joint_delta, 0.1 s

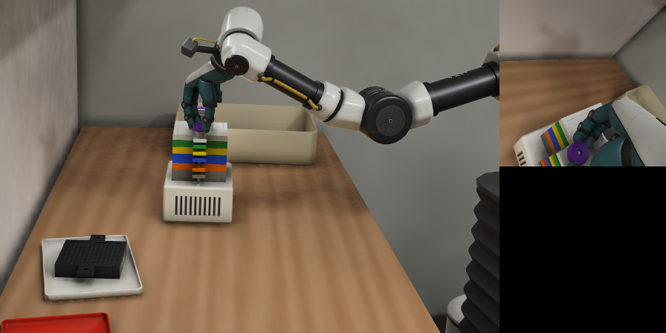R joints 70 -1 52 -35 -100 56, 668 -316 207, 0 0 -100, 40 -92 0, 22, tips 16 29 124, 24 66 125, 6 65 125, -10 40 66, -21 39 60. Torso joints 297. Base. Camera 948 1258 623, -23 -93 -30, -97 22 5

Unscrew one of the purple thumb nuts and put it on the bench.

R442534650639533245483t500513496i499490498m500495498r500500497l501500497 B500500500
